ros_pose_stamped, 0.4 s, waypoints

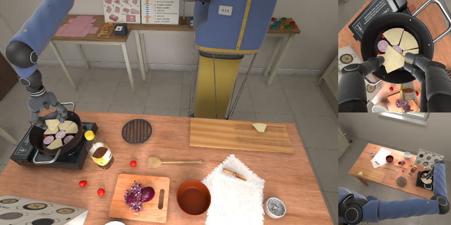R 762 -818 233, 10 -11 -99, -83 54 -14, 51, tips 0 -38 176, 15 36 178, -15 36 178. Base. Camera 1222 -151 970, -63 -13 -77, -17 98 -3
pose: {position: {x: 0.7619, y: -0.8180, z: 0.2333}, orientation: {x: -0.474, y: 0.878, z: -0.070, w: 0.017}}
gripper: {position: 0.0515}
thumb: {thumb_x: 0.0000, thumb_y: -0.0380, thumb_z: 0.1761}
index: {index_x: 0.0152, index_y: 0.0356, index_z: 0.1778}
middle: {middle_x: -0.0152, middle_y: 0.0363, middle_z: 0.1779}
base: {forward: 0.0000, left: 0.0000, turn_left: 0.000}

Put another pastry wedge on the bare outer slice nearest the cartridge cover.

pose: {position: {x: 0.8032, y: -0.8673, z: 0.2327}, orientation: {x: -0.358, y: 0.930, z: -0.082, w: 0.028}}
gripper: {position: 0.0366}
thumb: {thumb_x: 0.0000, thumb_y: -0.0340, thumb_z: 0.1754}
index: {index_x: 0.0152, index_y: 0.0334, index_z: 0.1780}
middle: {middle_x: -0.0152, middle_y: 0.0339, middle_z: 0.1780}
